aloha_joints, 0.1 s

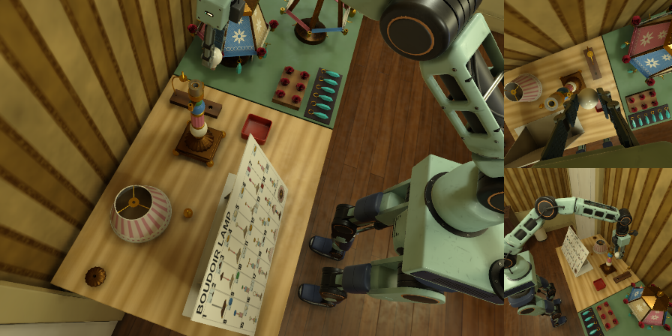R joints 5 49 -23 60 20 69 -21, 664 -182 323, 10 -1 -100, -9 -100 0, 43. Torso joints 442. Base. Camera 457 373 929, 3 -43 -90, -95 -30 11
[0.088, 0.861, -0.404, 1.047, 0.354, 1.197, -0.370, 0.31, 0.442, 0.000, 0.000, 0.000]

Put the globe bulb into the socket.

[0.034, 0.814, -0.399, 1.027, 0.329, 1.259, -0.343, 0.29, 0.442, 0.000, 0.000, 0.000]
